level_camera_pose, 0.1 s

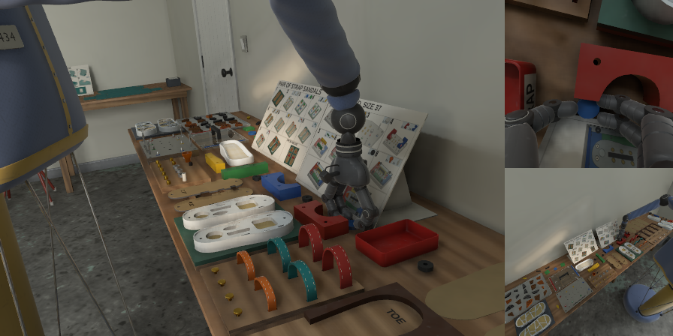R 196 486 964, 0 100 0, -48 0 88, 28, tips 0 -28 159, 15 20 160, -15 24 160. Base. Camera 474, -3 32 95, 100 9 0
R549621491500600500452500588028t500500500i500500500m500500500 B500500500

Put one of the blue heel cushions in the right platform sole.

R549618491500600500452500588013t500508496i500494497m500492498
